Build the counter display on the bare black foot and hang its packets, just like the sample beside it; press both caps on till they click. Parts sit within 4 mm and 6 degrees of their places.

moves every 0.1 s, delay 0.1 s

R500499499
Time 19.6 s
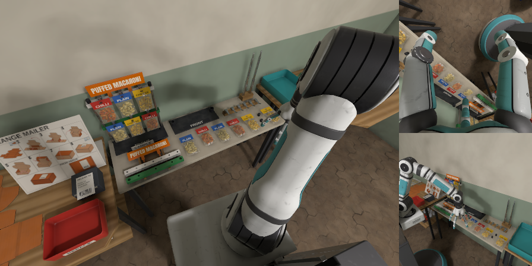C553 R595658376500600500406500466159t500410647i585472647m553573647r447573647l415472647e553537304

B501497501
B505490502
B510479505
B516468507
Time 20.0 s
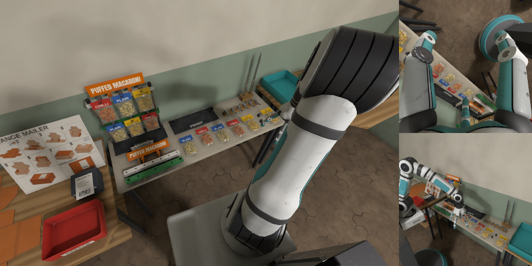C553 R596657377500600500406500466159t500410647i585472647m553573647r447573647l415472647e553537304

B520459509
B524453511
B526448513
B528444514
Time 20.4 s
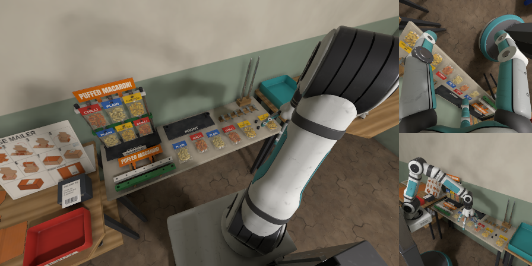C553 R595657376500600500406500466159t500410647i585472647m553573647r447573647l415472647e551537302

R500500500 B529442514
B529442514
B528444513
B526448512
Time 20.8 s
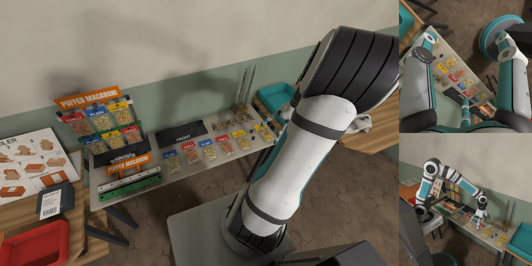C553 R595658376500600500406500465159t500410647i585472647m553573647r447573647l415472647e553537303

B523453511
B519461510
B514470507
B510479505
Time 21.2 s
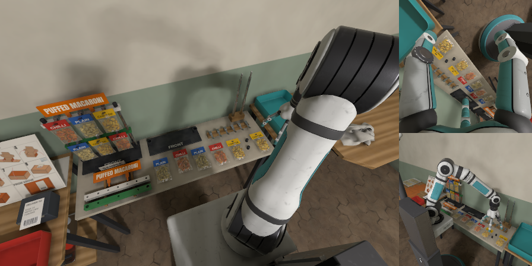C553 R595658376500600500406500465159t500410647i585472647m553573647r447573647l415472647e552537303

B505489503
hold
hold
hold
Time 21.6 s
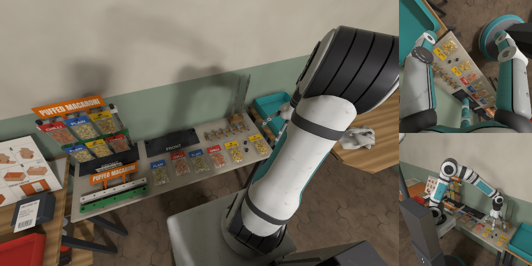C553 R595658376500600500406500465159t500410647i585472647m553573647r447573647l415472647e553537303

hold
hold
hold
hold
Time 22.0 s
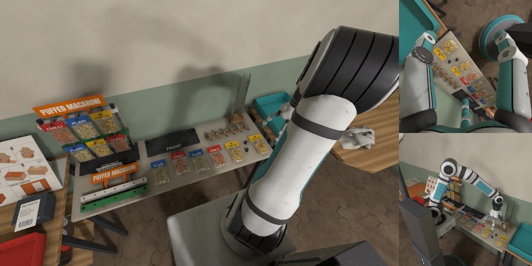C553 R595658376500600500406500465159t500410647i585472647m553573647r447573647l415472647e553537304

hold
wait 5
R498499503502505499500t500503500i497501500m498497500r502497500l503501500
R495498506504510498500t500507500i493502500m496494500r504494500l507502500
R494497508506515498500t500510500i491503500m494492500r506492500l509503500
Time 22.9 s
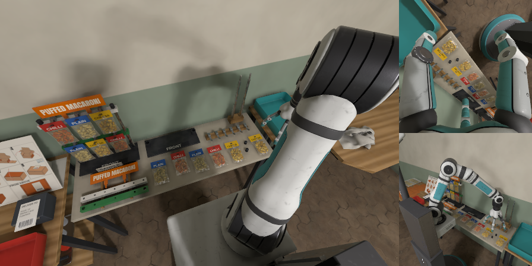C553 R594657377501600502405501470159t500412647i584473647m552571647r448571647l416473647e552537303

R493498509507520498500t500511500i490503500m494492500r506492500l510503500
R492498510509524498500t500509500i490503500m494492500r506492500l510503500
R492497512511526499500t500506500i490503500m494492500r506492500l510503500
R492497512512528500500t500505500i490504500m494491500r506491500l510504500
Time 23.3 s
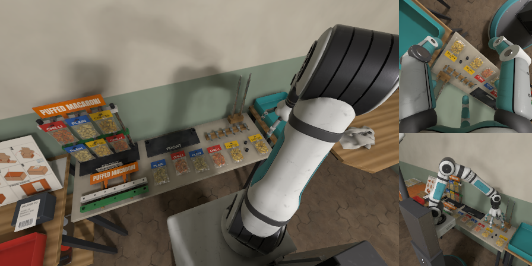C553 R592657382506599513400506502135t500425647i571477647m544561647r456561647l429477647e549535300

R491496513512528501500t500505500i490504500m494491500r506491500l510504500
R491497512513528503500t500506500i490504500m494491500r506491500l510504500
R491497512513528504500t500507500i490503500m493491500r507491500l510503500
R491497513513527505500t500508500i489503500m493491500r507491500l511503500
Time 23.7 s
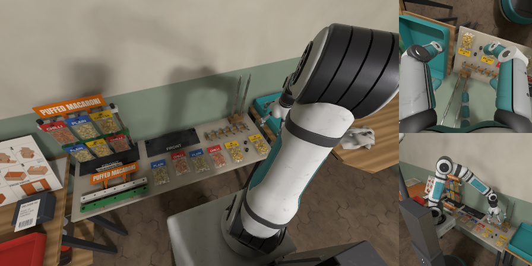C553 R588656388512596527410499544114t500431647i559481647m537550647r463550647l441481647e547534298

R491497513514527506500t500509500i489503500m493491500r507491500l511503500
R492497513514527508500t500509500i489503500m493491500r507491500l511503500
R492497512514526509500t500509500i489504500m493491500r507491500l511504500
R492497513515526510500t500509500i489504500m493490500r507490500l511504500
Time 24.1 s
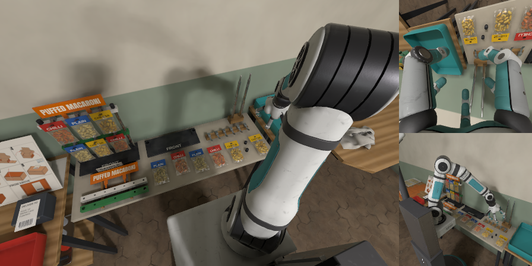C553 R584654395516590540436478574089t500442647i547485647m529540647r471540647l453485647e545533297

R491498513515525511500t500509500i495502500m497495500r503495500l505502500
R492498513515524512500t500510500i495502500m497496500r503496500l505502500
R492498512515524513500t500511500
R492497512514523514500t500506499i491503498m494492498r506492498l509503498
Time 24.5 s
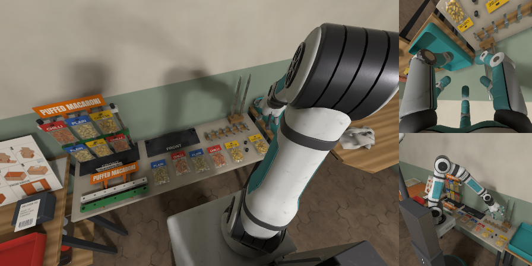C553 R581653401519583553473453584070t500454647i539488647m524533647r476533647l461488647e544533297

R491497513515522515500t500520492i471509487m482476487r518476487l529509487
R491498513515522516500t500502500i500499500m501500500r500501500l500499500
R491497513515522517500t500499501i508497502m505507502r495507502l492497502
R491497513515520518500
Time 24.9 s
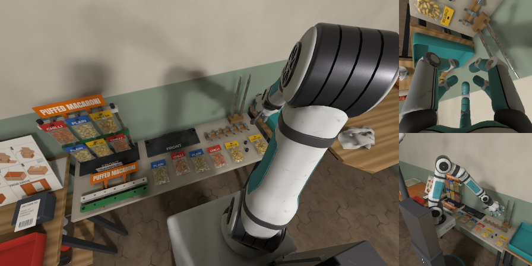C553 R577652407520575563514434573043t500466644i525492643m516521643r485522643l475492643e543534299

R491497513515519519500
R491498513515519520500
R491498513515519520500
R492498512515518521500
